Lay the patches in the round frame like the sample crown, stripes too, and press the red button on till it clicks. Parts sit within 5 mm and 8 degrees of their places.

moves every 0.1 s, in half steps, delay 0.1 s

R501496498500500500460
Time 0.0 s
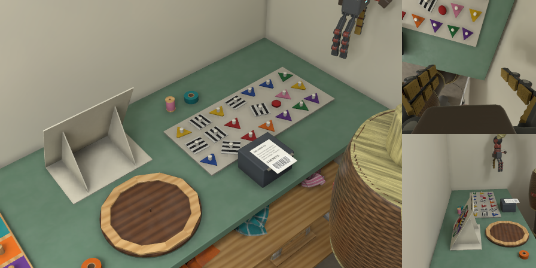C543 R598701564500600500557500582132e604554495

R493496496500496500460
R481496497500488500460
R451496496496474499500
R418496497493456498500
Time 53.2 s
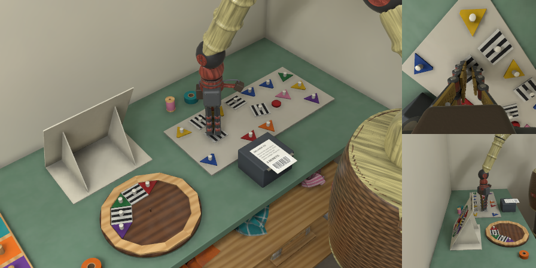C543 R494751534500600500502500600011e539594497

R489454474500496500500
R474456449500492500500
R461464423500488500500
R447478402499484498500
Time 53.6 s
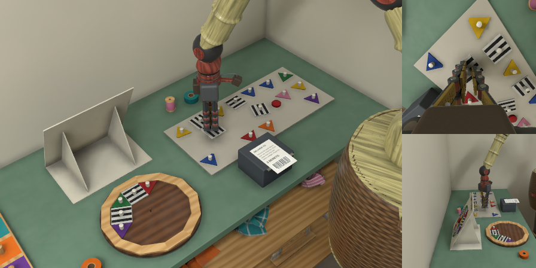C543 R490743527500600501498499600011e538587489

R440492392498482499500
R439498388498482501500
R439498388499482502500
R441496387499482502500
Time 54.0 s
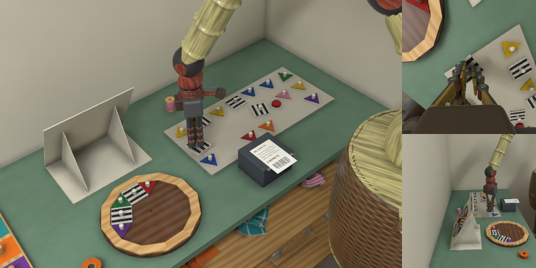C543 R477742504501600501485499599011e530586475

R441496387498482501500
R442496389498482501500
R442498389498482501500
R439498388499482502500
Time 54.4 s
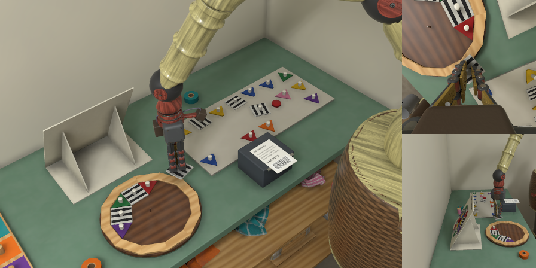C543 R464742480501600501472499596011e523588461

R439498388498482501500
R439502388496482501500
R440510392496482501500
R447516400499484502500
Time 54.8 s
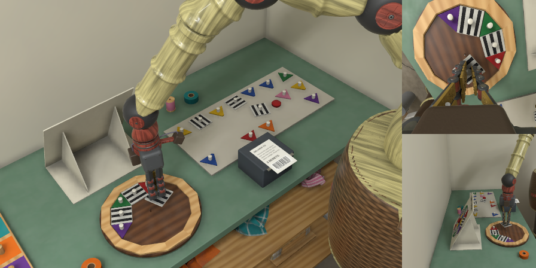C543 R449743454501600501459500591011e516593447

R454516413499486502500
R469512438499490502500
R482504463499494502500
R495500487
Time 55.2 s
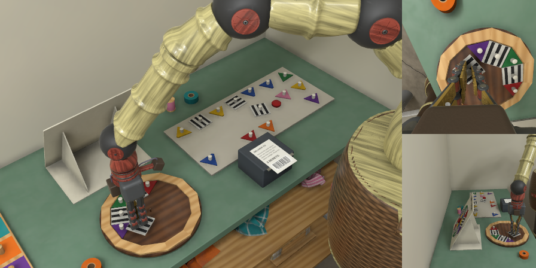C543 R442747440501600501452499588011e513599439

hold
hold
hold
R502506499
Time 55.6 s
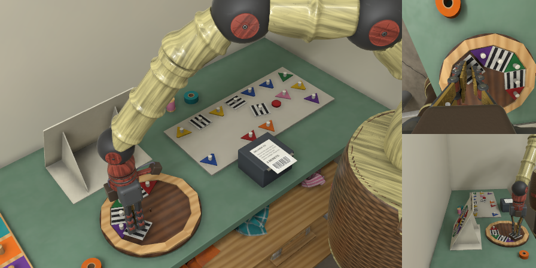C543 R442747439500600500452500587011e513599438

R502516499
R502522501
R500516500
R499508498
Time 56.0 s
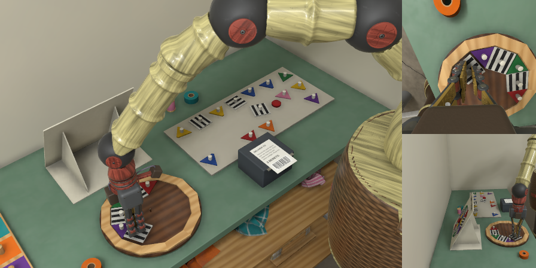C543 R441751439500600500452500587011e511602438

R499502496500500500513
R499498496
hold
hold
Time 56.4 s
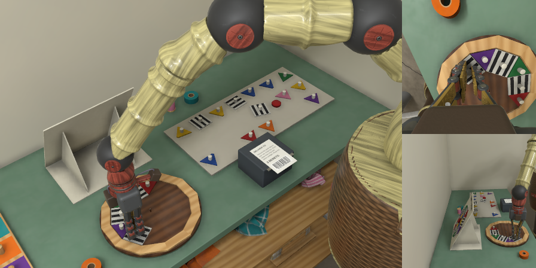C543 R441752438500600500452500587011e510603438

hold
hold
hold
hold
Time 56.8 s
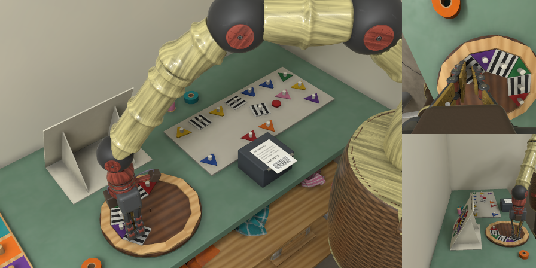C543 R441752438500600500452500587023e510604438

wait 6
R504496501
hold
hold
hold
R502484501
R503472503
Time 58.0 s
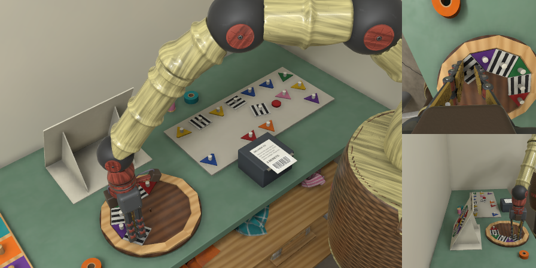C543 R441751438500600500452500587024e511603438

R505460513
R511458528500502500500
R521460557500504500500
R531468587500506500500
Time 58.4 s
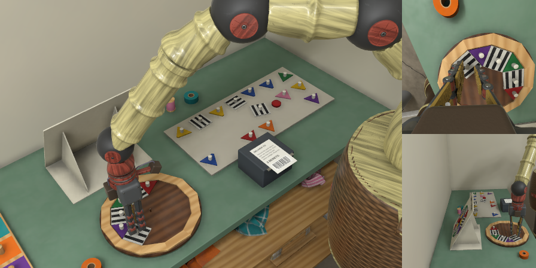C543 R442745442500600500452500588024e514596442

R543480609500508500500
R550490619500510500500
R561496621500510500500
R566498617500508500500
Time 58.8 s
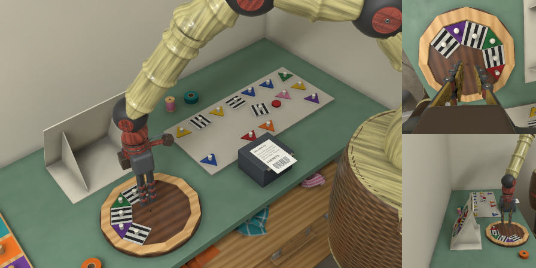C543 R452742468500600500459500591024e519591456

R573496613502508499500
R577496610501510498500
R583496604501510498500
R589498601502510499500
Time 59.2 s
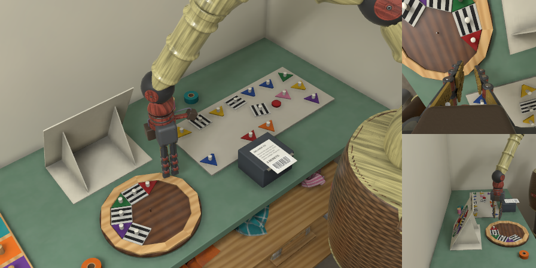C543 R466742489500600499464501593024e527588470

R595498595502508499500
R601498591502508499500
R605496586502510499500
R612498578502510499500
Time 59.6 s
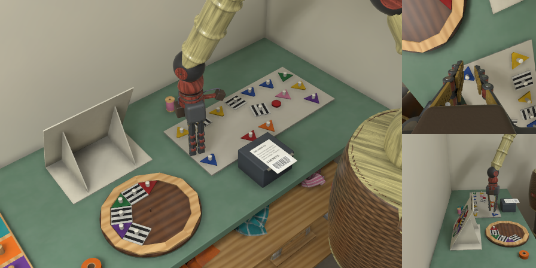C543 R485742509499600500470500595024e537584482

R614504573502510499500
R615510567501508498500
R608516558501508498500
R597518547501508498500
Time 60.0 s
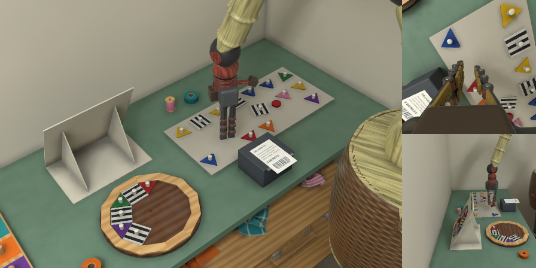C543 R511744525499600500477500597024e548582493

R570514529
R541506516502504499500
R516500506
hold
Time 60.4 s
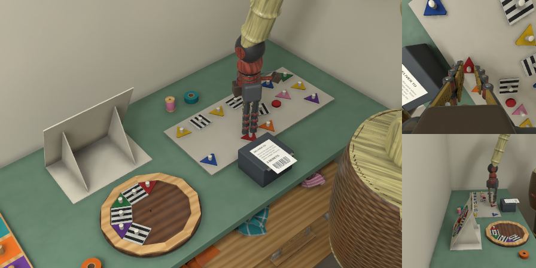C543 R521747530499600500480500598024e553583497

R499498498
hold
hold
hold
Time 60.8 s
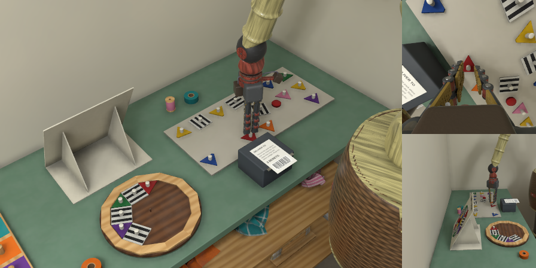C543 R521747530500600500480500598024e553583497

hold
R501498498
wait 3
R501506498
R501516498
R501524498
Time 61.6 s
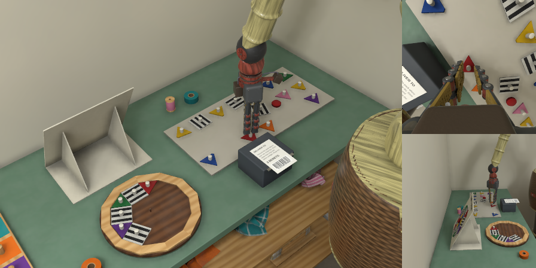C543 R521749530500600500480500598024e552585498

R502526499500500500483
R502520499
R502508499
hold
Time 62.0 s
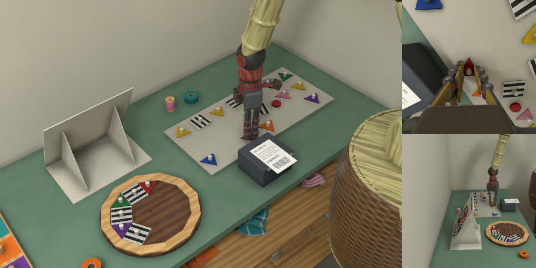C543 R521753530500600500480500598024e551588499

hold
hold
hold
hold
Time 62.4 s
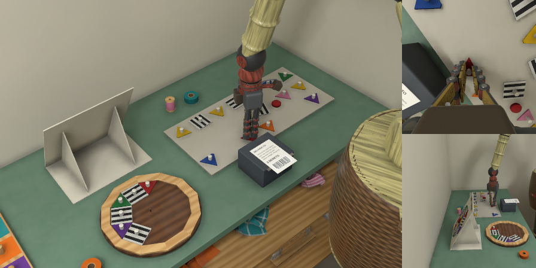C543 R521753530500600500480500598012e551588499

hold
R502486499
R499472498500498500504
R490458492
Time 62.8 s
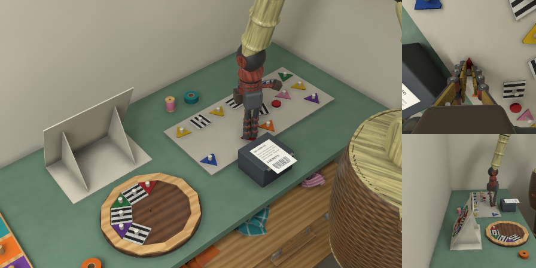C543 R521751530500600500480500598011e551586498

R475452484500496500500
R446458467499492498500
R416466450500488500500
R395480430500486500500
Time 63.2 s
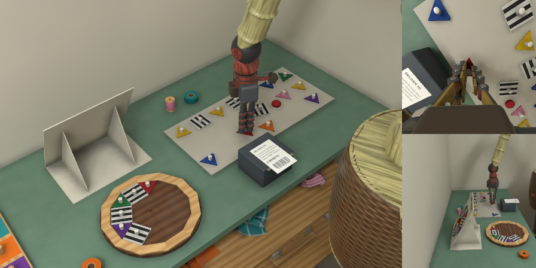C543 R513743525500600501476500597011e548581491

R387490418498484501500
R389496409498482501500
R394496404499482502500
R402498395499482502500
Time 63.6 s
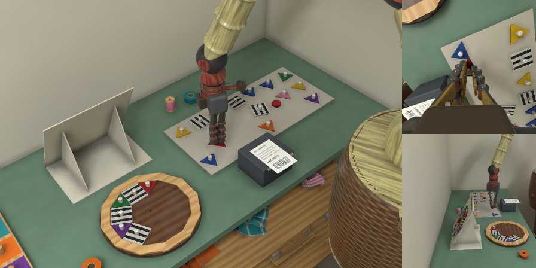C543 R490742508501600501465500593011e535583478

R409496391499484502500
R418496385497484503500
R423496380497482503500
R432498375498482501500
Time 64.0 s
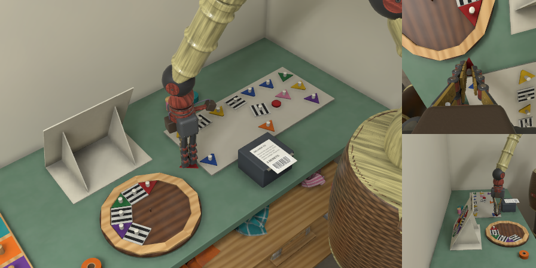C543 R471742485501600501453500589011e526586463

R441500371498482501500
R448504367499482502500
R459510366497482503500
R467514374497484503500
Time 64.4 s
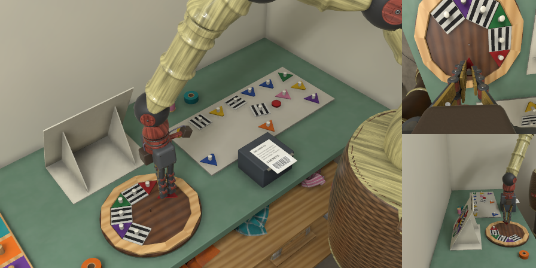C543 R458743457501600501442499582011e520590447

R477518390498486501500
R486514423498490501500
R497508455
R500500484
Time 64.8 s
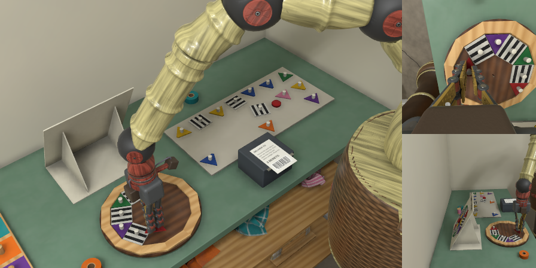C543 R453747436501600501435500576011e517594437

hold
hold
hold
R502508499500498500500
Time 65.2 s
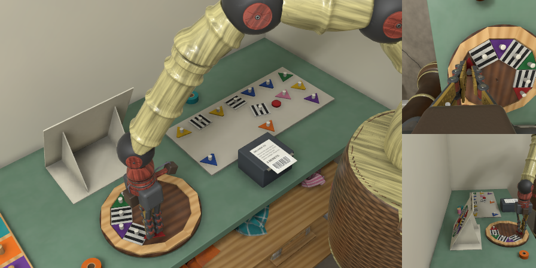C543 R453747436500600500435500576011e517594436

R502518499
R504522499
R502518499
R499508496
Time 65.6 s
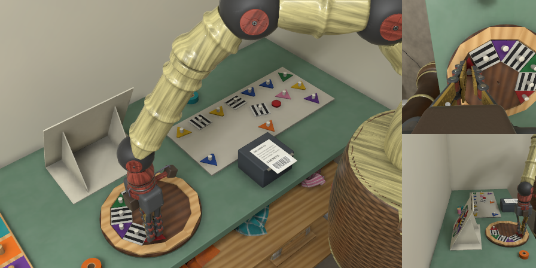C543 R453751435501600500435500576011e515597436

R496502491501500502513
hold
R501498498500500500500
hold
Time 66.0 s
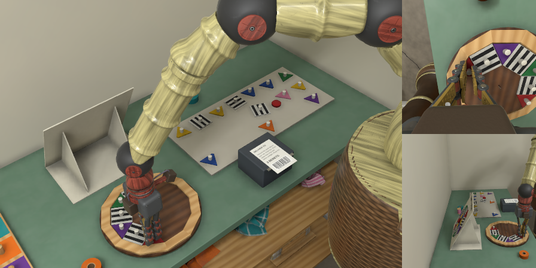C543 R452752434500600500435500576011e515598436

hold
hold
R502496499
hold
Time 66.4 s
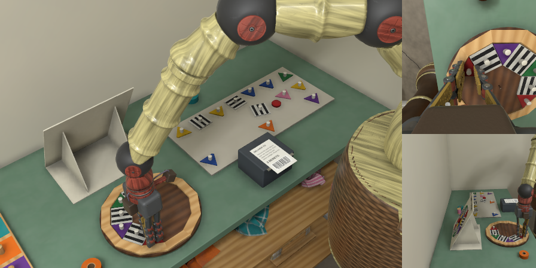C543 R452752434500600500435500576024e515598436

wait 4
R504496501
hold
hold
R502496501
hold
R502494501
R502484501
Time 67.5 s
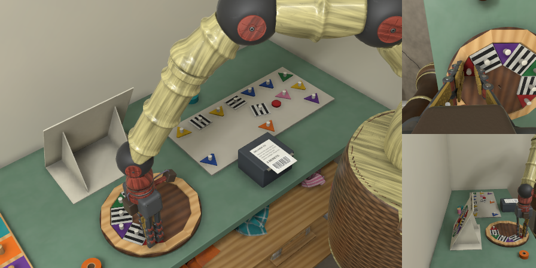C543 R452752434500600500435500576024e515598436

R503472503
R505462513
R511456528500502500500
R518458561500504500500
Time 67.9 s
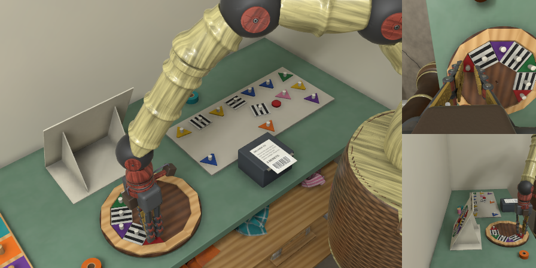C543 R452746437500600500435500576024e517593437

R526468592500504500500
R533482619500504500500
R537492631500506500500
R538496637499506498500
